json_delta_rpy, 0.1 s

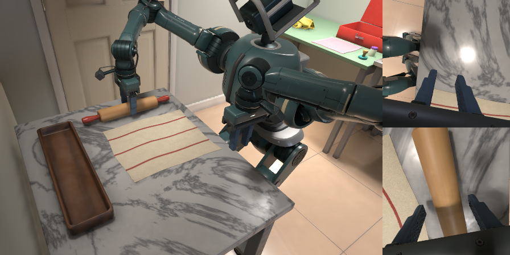R 451 -200 38, -1 0 -100, 2 -100 0, 72. L 298 219 110, 1 0 -100, 100 -1 1, 32. Base. Camera 748 624 595, -46 -65 -60, -84 54 6

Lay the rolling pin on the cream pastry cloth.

{"right": {"position": {"x": 0.0, "y": 0.1, "z": -2.9}, "rotation": {"roll": -0.1, "pitch": 0.1, "yaw": 0.0}, "grip": 0.29}}
